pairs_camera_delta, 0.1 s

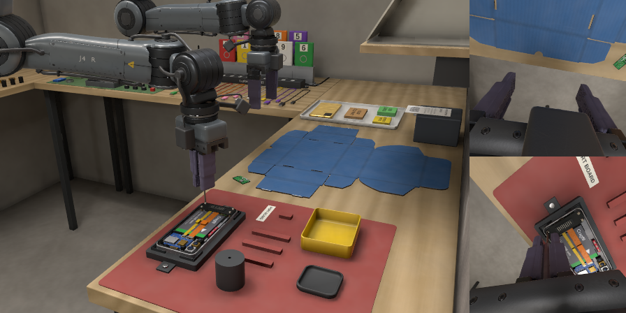R -58 46 839, 2 93 38, 65 27 -71, 12. L 73 -146 1127, 2 93 37, -45 34 -83, 94. Base. Camera 426, -2 -93 -37

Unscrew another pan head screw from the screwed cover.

R: position x=+1 y=+2 z=+0 rotation rx=-1.0 ry=-25.8 rz=-10.7 grip=-12 | L: position x=+0 y=-1 z=+0 | base forward=+0 left=+0 turn_left=+0.0
